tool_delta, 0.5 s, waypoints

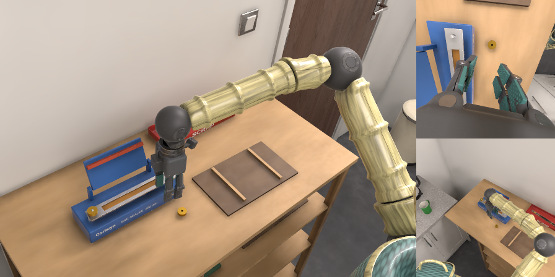R -23 919 783, -1 100 0, 45 1 -89, 46. Base. Camera 1054, 6 68 73, 100 -9 0

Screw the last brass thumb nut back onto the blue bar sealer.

R534506548499501381500 B500500500
